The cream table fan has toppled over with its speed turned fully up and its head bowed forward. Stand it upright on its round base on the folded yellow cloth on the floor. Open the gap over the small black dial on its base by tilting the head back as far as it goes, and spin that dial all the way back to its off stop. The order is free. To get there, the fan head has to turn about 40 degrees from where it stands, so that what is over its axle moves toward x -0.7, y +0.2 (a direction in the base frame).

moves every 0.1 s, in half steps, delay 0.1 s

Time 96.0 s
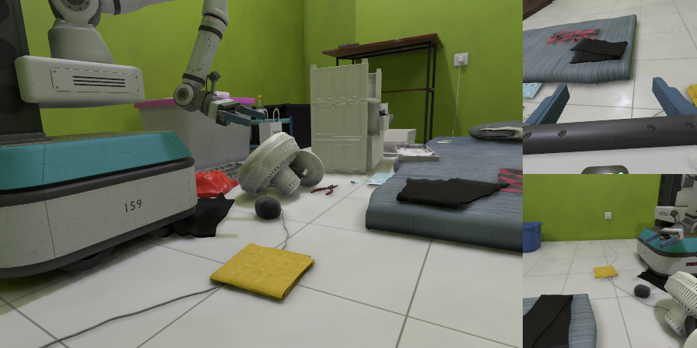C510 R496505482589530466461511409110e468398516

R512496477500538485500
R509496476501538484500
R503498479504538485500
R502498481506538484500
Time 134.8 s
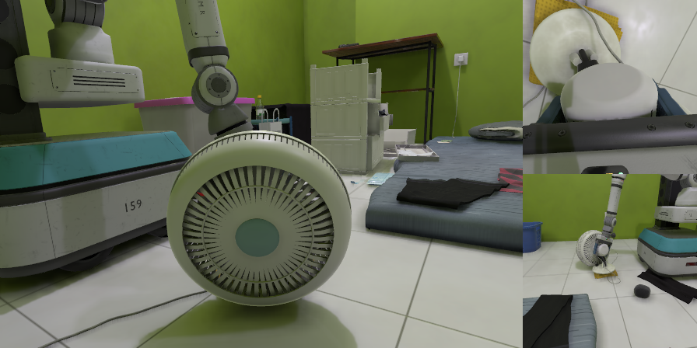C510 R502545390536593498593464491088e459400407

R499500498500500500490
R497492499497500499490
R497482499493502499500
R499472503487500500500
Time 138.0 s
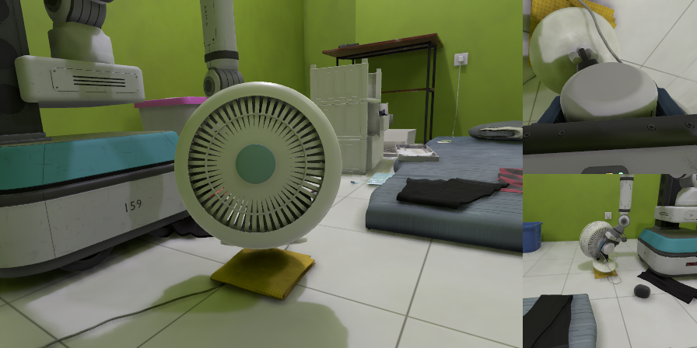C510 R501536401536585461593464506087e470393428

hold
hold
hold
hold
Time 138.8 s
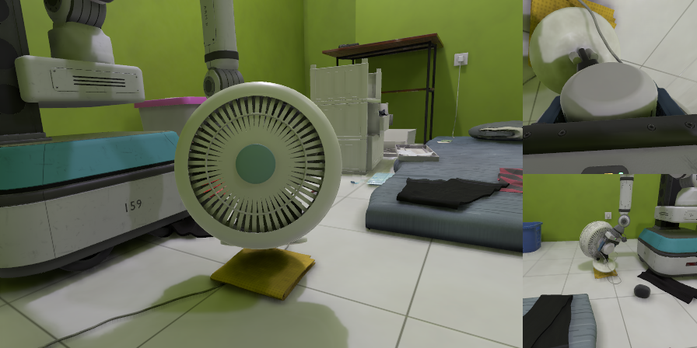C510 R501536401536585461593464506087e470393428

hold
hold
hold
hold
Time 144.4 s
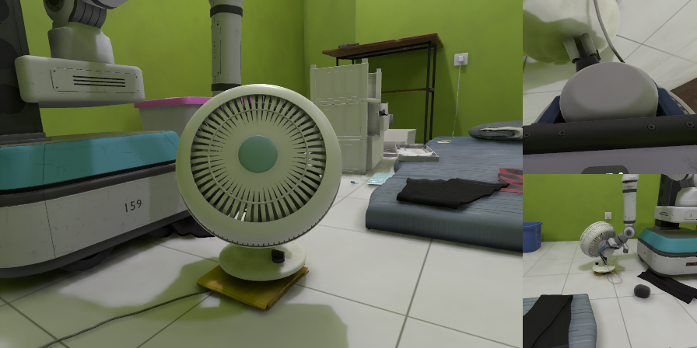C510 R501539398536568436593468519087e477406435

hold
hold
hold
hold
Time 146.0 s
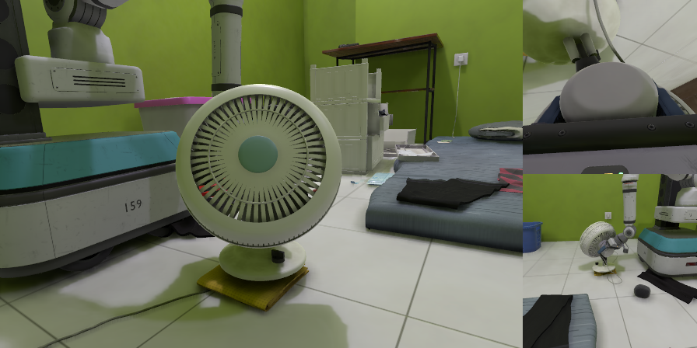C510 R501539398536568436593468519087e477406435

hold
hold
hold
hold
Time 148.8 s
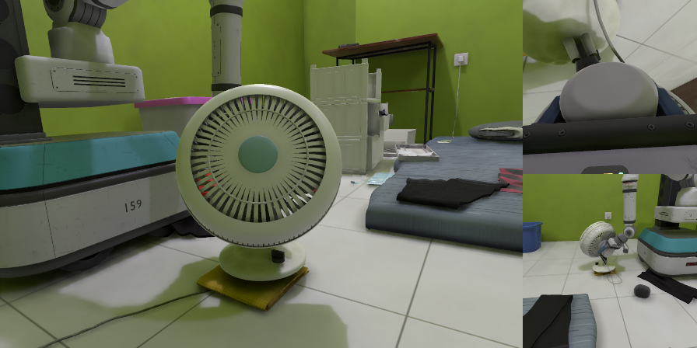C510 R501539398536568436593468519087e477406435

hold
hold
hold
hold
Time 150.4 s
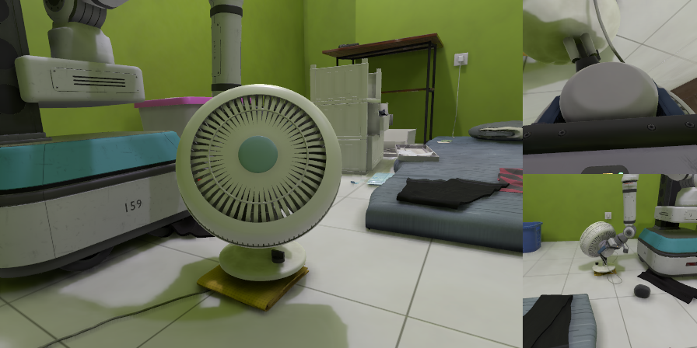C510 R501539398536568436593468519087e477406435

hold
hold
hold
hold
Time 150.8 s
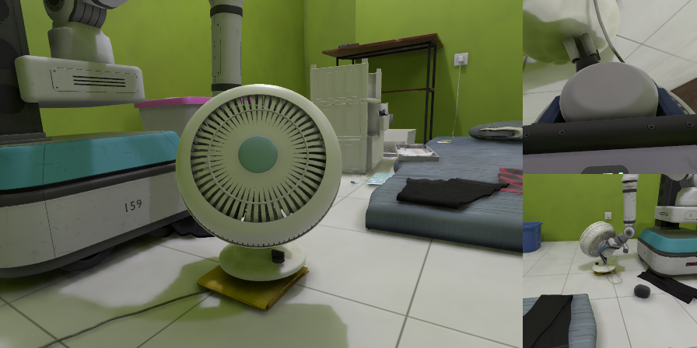C510 R501539398536568436593468519087e477406435

hold
hold
hold
hold
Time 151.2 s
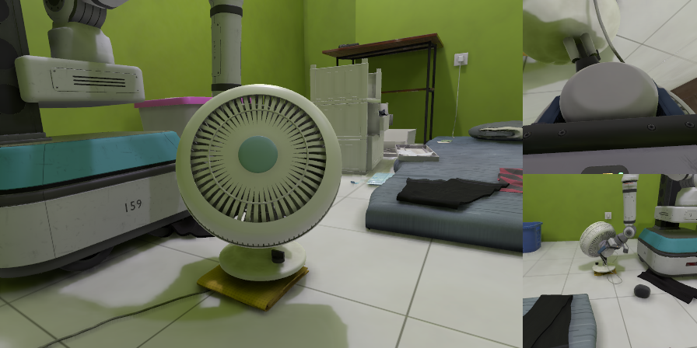C510 R501539398536568436593468519087e477406435

hold
hold
hold
hold
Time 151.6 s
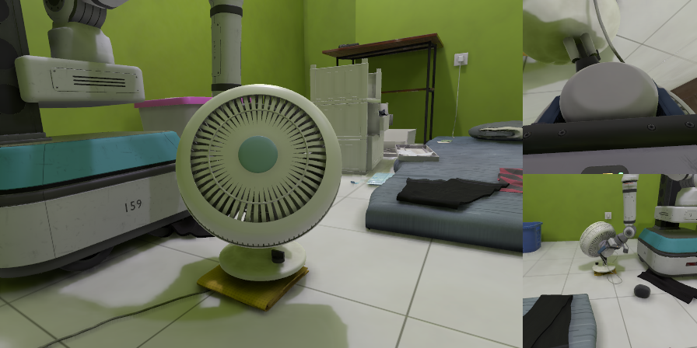C510 R501539398536568436593468519087e477406435

hold
hold
hold
hold
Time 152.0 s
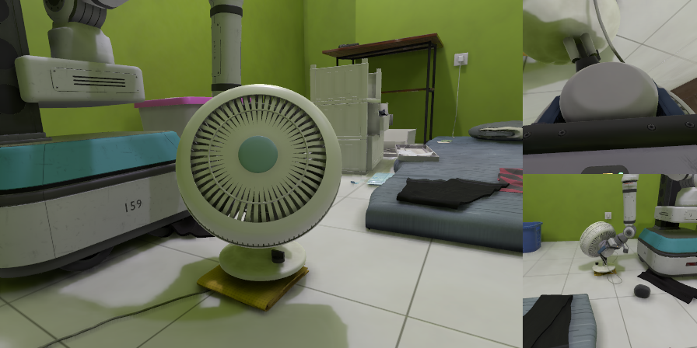C510 R501539398536568436593468519087e477406435

hold
hold
hold
hold
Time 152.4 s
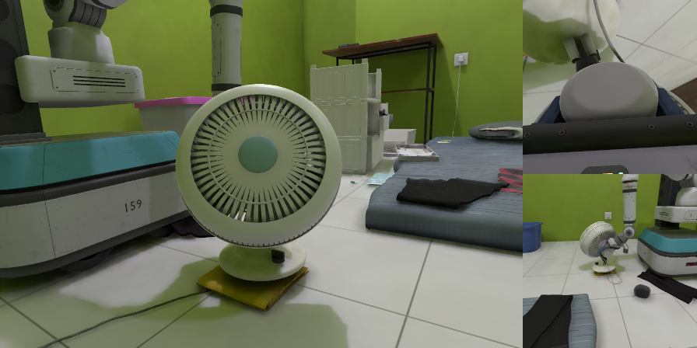C510 R501539398536568436593468519087e477406435

hold
hold
hold
hold
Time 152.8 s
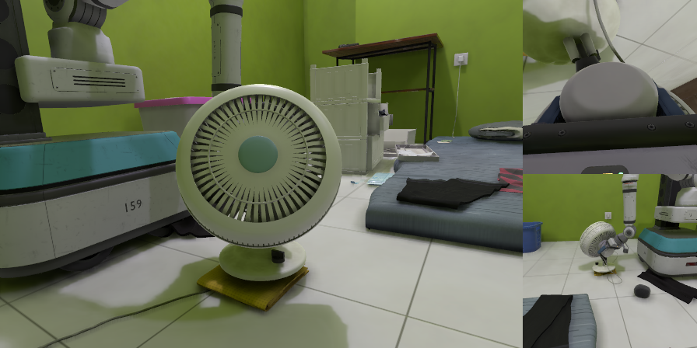C510 R501539398536568436593468519087e477406435

hold
R498484501496504500500
R498476501496512500500
R502476499493522499500
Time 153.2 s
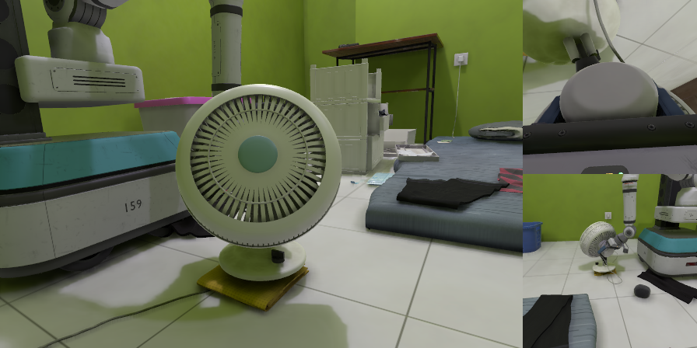C510 R500538398535567435593468517087e477405436

R503486497493530499500
R503490497493534499500
R502492495493536499500
R501494493494536501500
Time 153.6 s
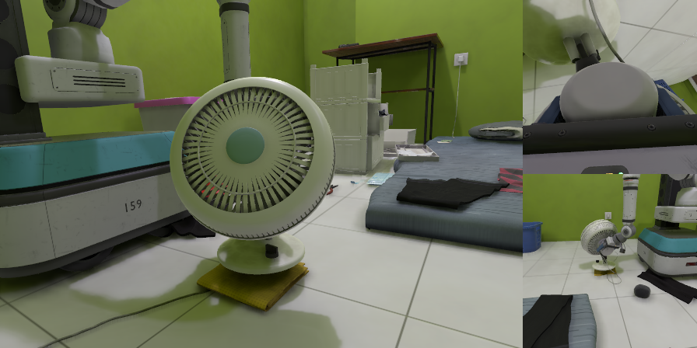C510 R501536397520565427595468497087e479405442

R500496491496538500500
R502494490497536499500
R501494488496536500500
R500494487496536502500
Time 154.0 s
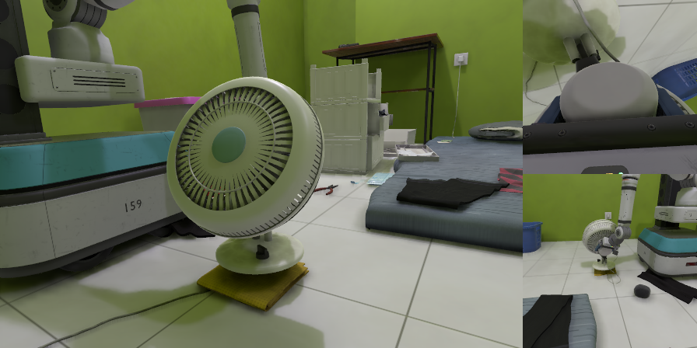C510 R501536395500565424590467472087e480408444

R499496487498536501500
R499494487498536501500
R498494486496536502500
R499494487496536502500
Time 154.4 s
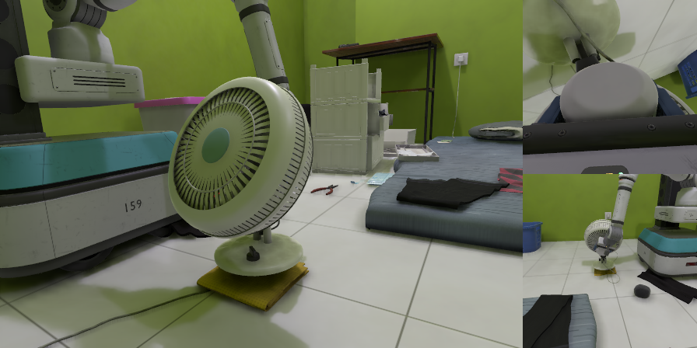C510 R501537392479565427579467449087e480412442

R498496486498536501500
R496498486498536501500
R496502486498536501500
R495504489498532501500
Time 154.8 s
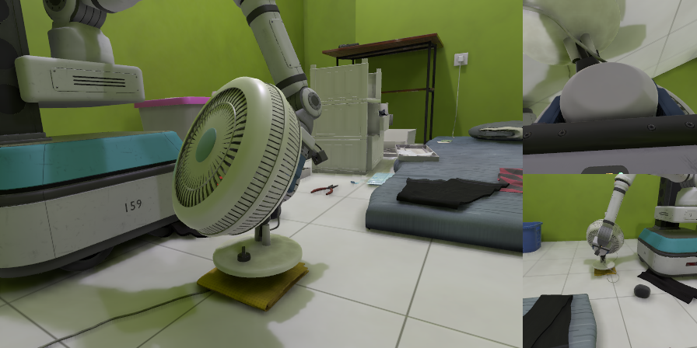C510 R500537390460565435563467429087e480418439

R498504490498526501500
R497508493497516503500
R498514496498508505500
R502514499
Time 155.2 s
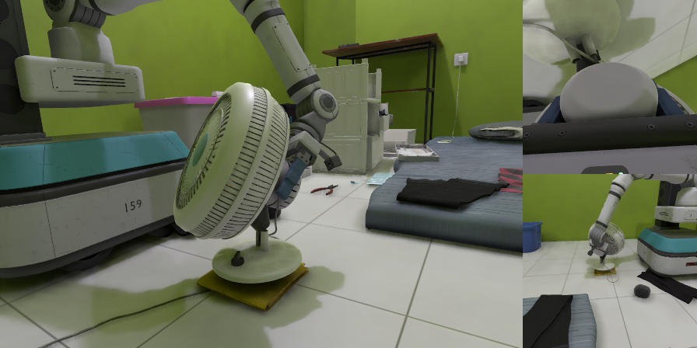C510 R500540388450564442550467420087e480425437

R503512503499500507500
R503510503
R503510503499500507500
R503512501497500508500
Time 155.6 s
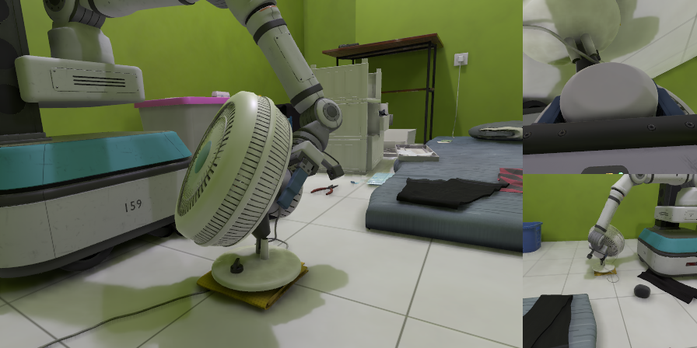C510 R500543388448563442551468420087e480430437

R503516501496500511500
R502520504494500511500
R502522504493500514500
R502522504492500512500
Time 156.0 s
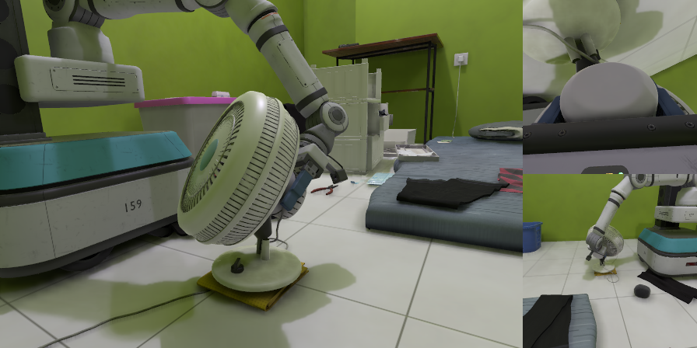C510 R502543388444559441552470420087e480436438

R500524504494500511500
hold
R495524502
R491518500498500501500
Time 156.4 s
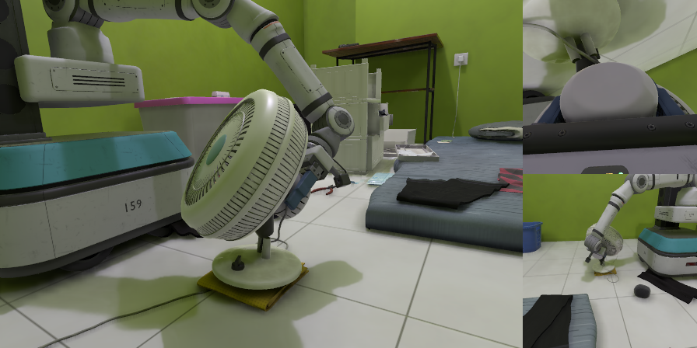C510 R503542389442556440554471421087e480438439

R488510499500500496500
R488502497501500493500
R488496499501500493500
R493492499500500496500
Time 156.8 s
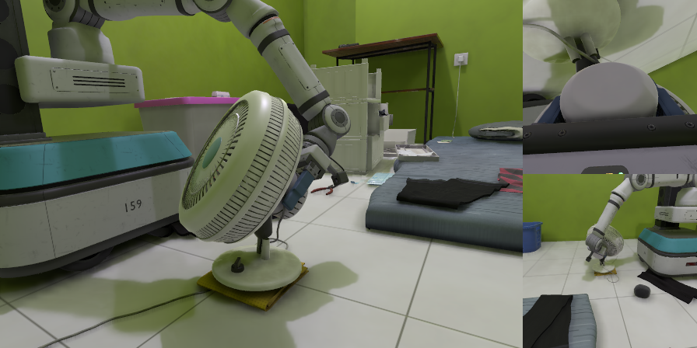C510 R501543388445559441552470420087e480433438

hold
hold
hold
hold
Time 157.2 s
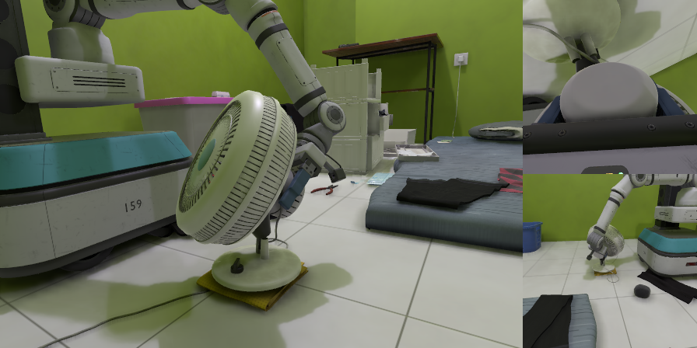C510 R501542388446561441552469420087e480431438

hold
hold
hold
hold
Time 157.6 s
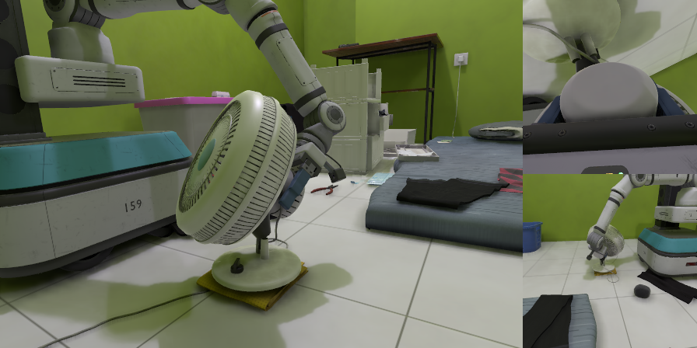C510 R501542388446561441552469420087e480431438

hold
hold
hold
hold
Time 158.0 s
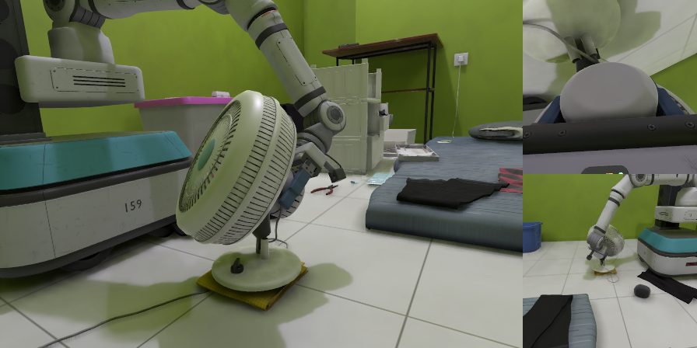C510 R501542388446561442551469420087e480431438

hold
hold
hold
hold
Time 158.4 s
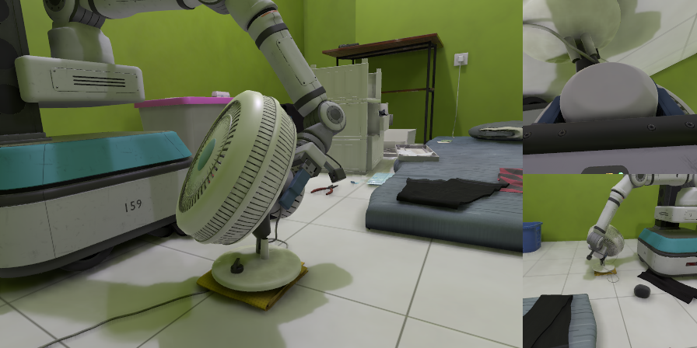C510 R501542388446561442551469420087e480431438

hold
hold
hold
hold
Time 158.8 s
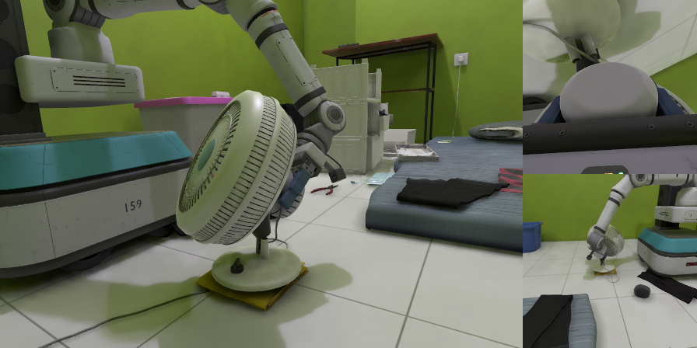C510 R501542388446561442551469420087e480431438

hold
hold
hold
hold
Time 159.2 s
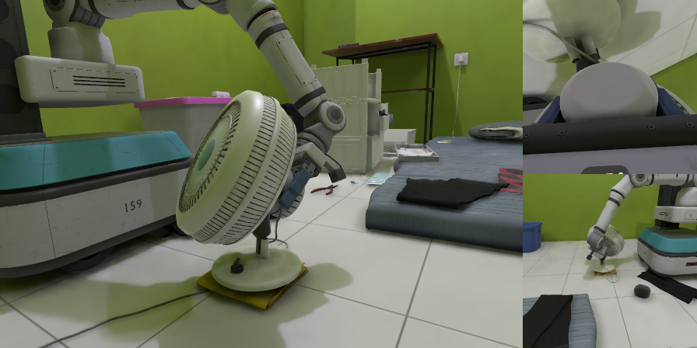C510 R501542388446561442552469420087e480431438

hold
hold
hold
hold
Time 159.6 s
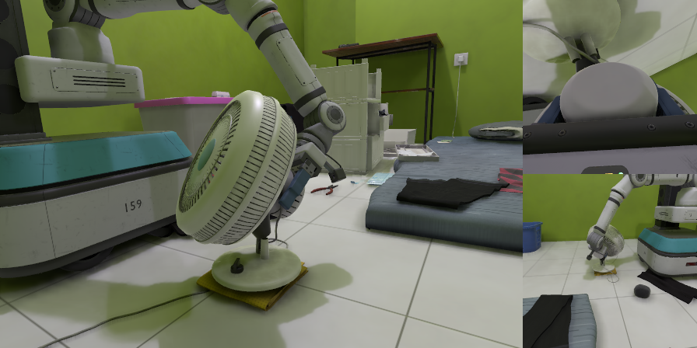C510 R501542388446561442552469420087e480431438

hold
hold
hold
hold
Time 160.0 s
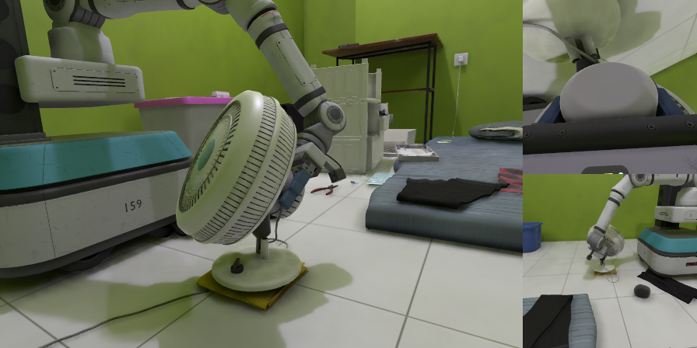C510 R501542388446561442552469420087e480431438

hold
hold
hold
hold
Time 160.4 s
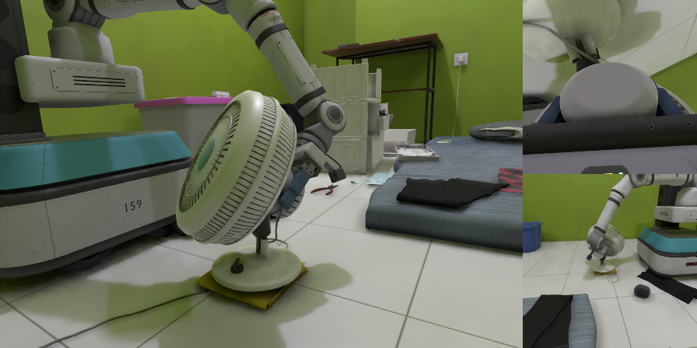C510 R501542388446561442552469420087e480431438

hold
hold
hold
hold
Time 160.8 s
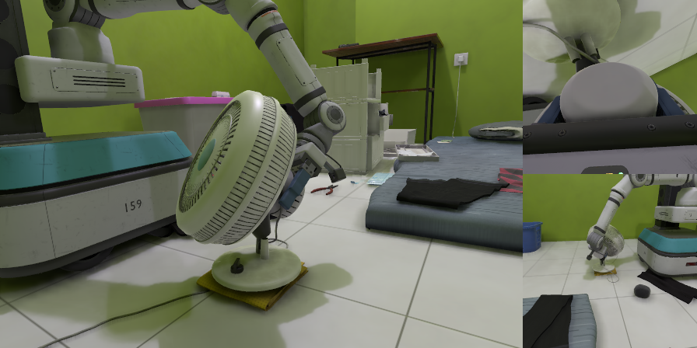C510 R501542388446561442552469420087e480431438

hold
hold
hold
hold
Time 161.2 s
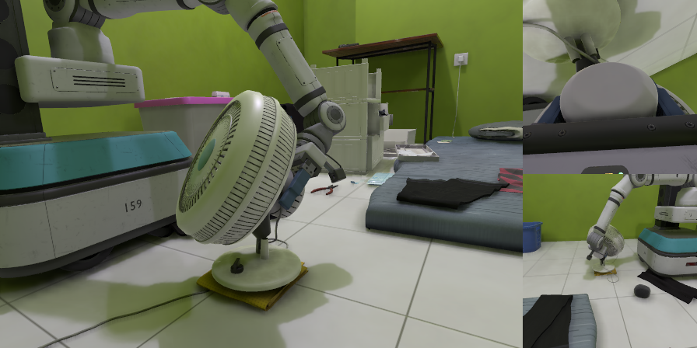C510 R501542388446561442552469420087e480431438

hold
hold
hold
hold
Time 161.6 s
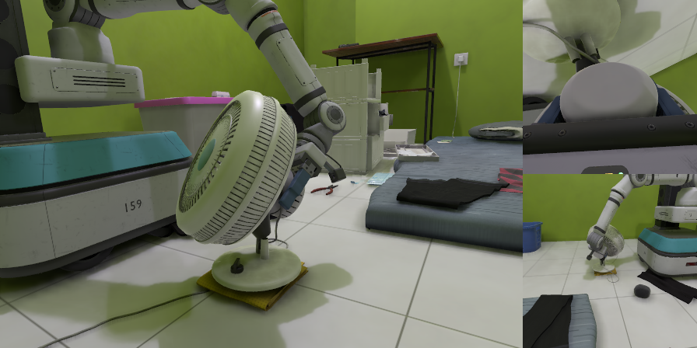C510 R501542388446561442552469420087e480431438

hold
hold
hold
hold
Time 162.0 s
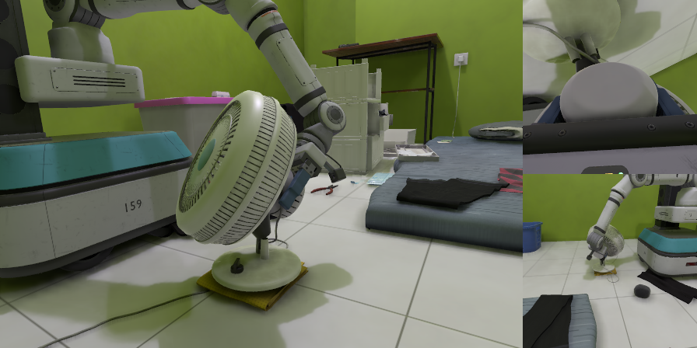C510 R501542388446561442552469420087e480431438

hold
hold
hold
hold
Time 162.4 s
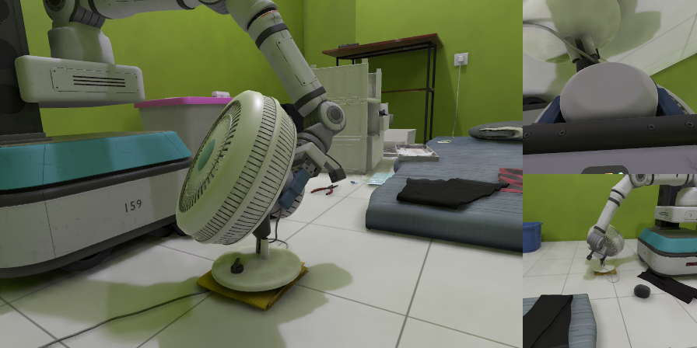C510 R501542388446561442552469420087e480431438

hold
hold
hold
hold
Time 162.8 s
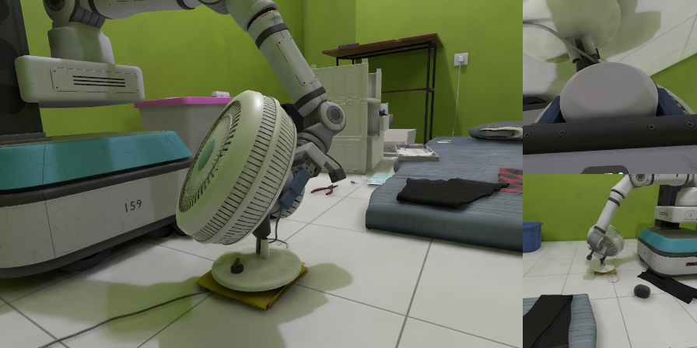C510 R501542388446561442552469420087e480431438

hold
hold
hold
hold
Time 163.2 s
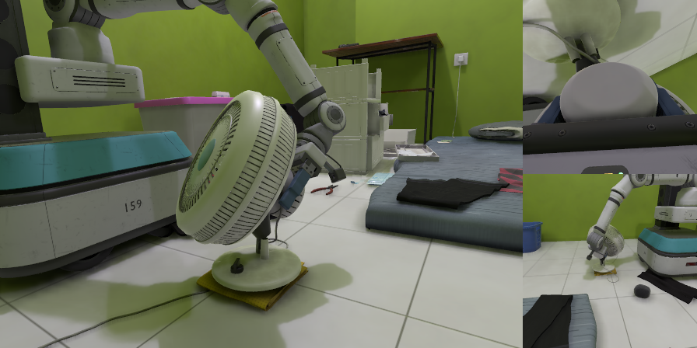C510 R501542388446561442552469420087e480431438

hold
hold
hold
hold
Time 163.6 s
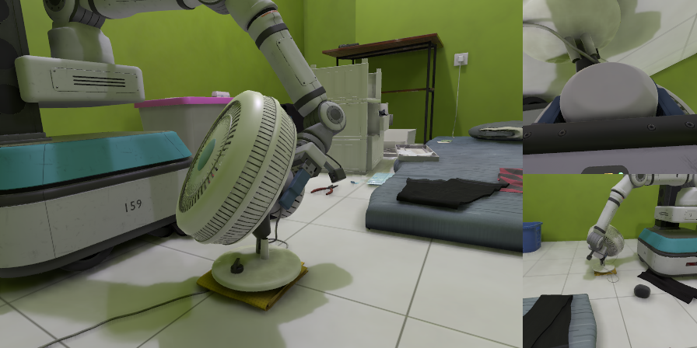C510 R501542388446561442552469420087e480431438

hold
hold
hold
hold
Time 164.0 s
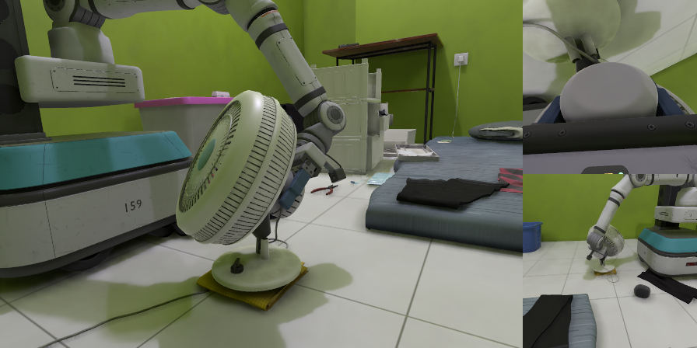C510 R501542388446561442552469420087e480431438

hold
hold
hold
hold
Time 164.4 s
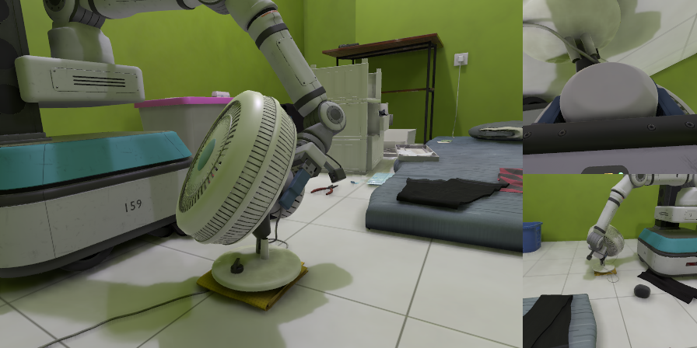C510 R501542388446561442552469420087e480431438

hold
hold
hold
hold
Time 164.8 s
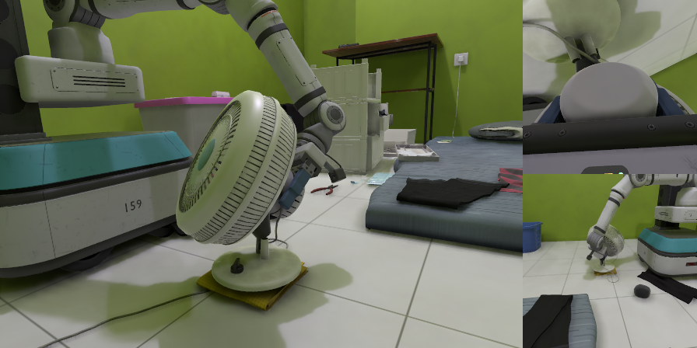C510 R501542388446561442552469420087e480431438

hold
hold
hold
hold
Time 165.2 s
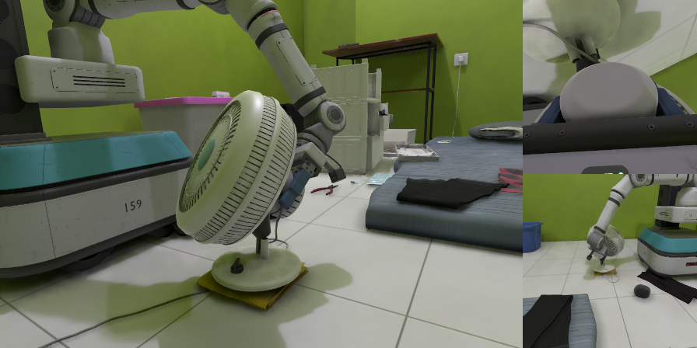C510 R501542388446561442552469420087e480431438

hold
hold
hold
hold
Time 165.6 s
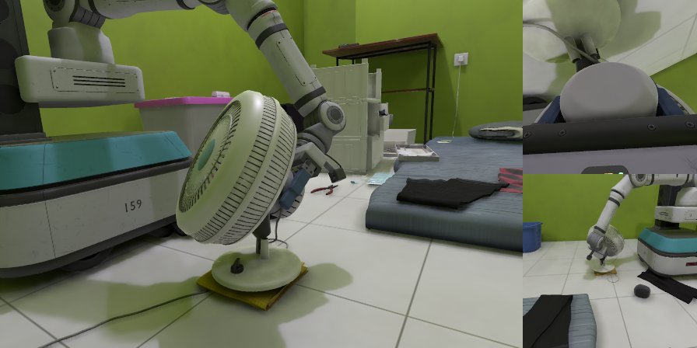C510 R501542388446561442552469420087e480431438

hold
hold
hold
hold
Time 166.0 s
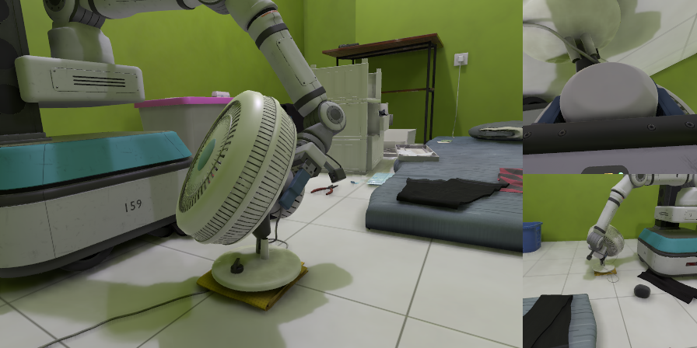C510 R501542388446561442552469420087e480431438

hold
hold
hold
hold
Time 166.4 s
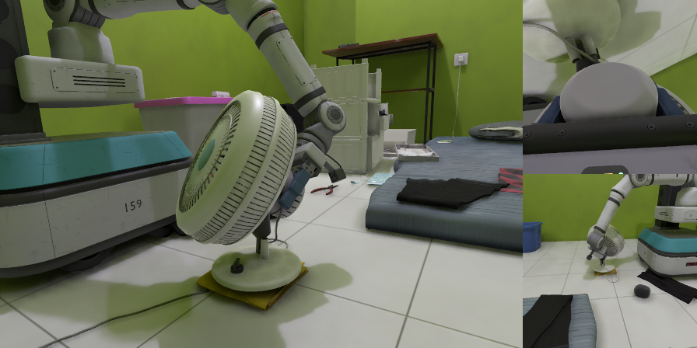C510 R501542388446561442552469420087e480431438

hold
hold
hold
hold
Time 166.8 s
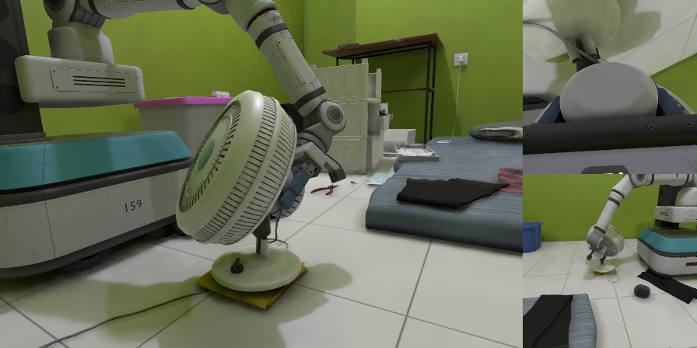C510 R501542388446561442552469420087e480431438

hold
hold
hold
hold
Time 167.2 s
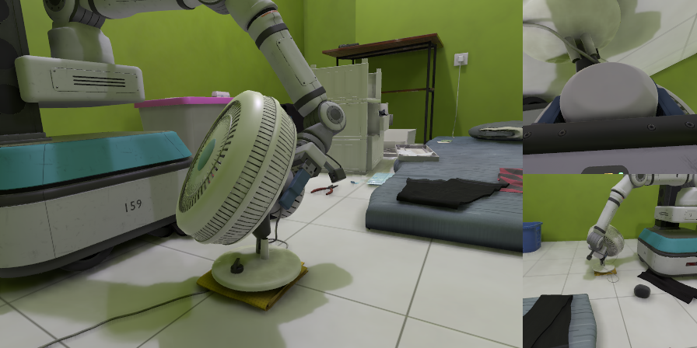C510 R501542388446561442552469420087e480431438

hold
hold
hold
hold
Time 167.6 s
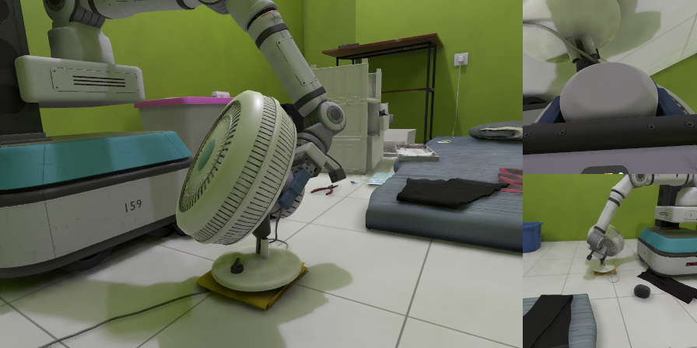C510 R501542388446561442552469420087e480431438

hold
hold
hold
hold
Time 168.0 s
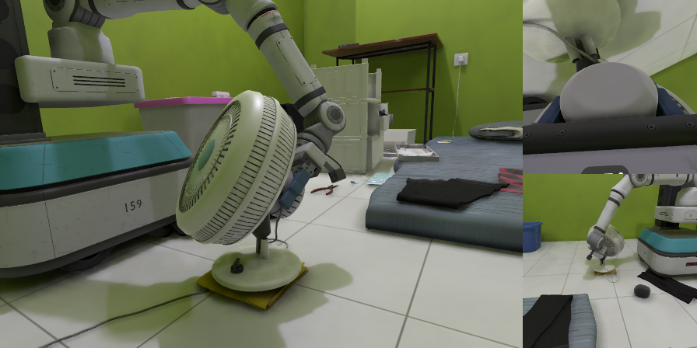C510 R501542388446561442552469420087e480431438

hold
hold
hold
hold
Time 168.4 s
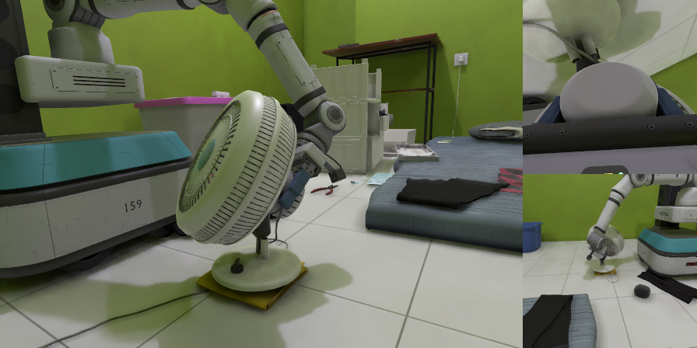C510 R501542388446561442552469420087e480431438

hold
hold
hold
hold
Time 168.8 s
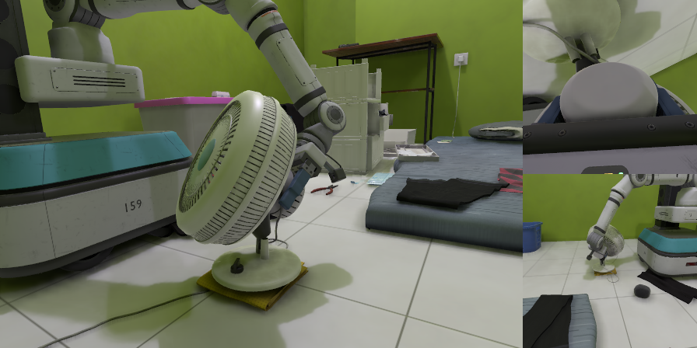C510 R501542388446561442552469420087e480431438

hold
hold
hold
hold
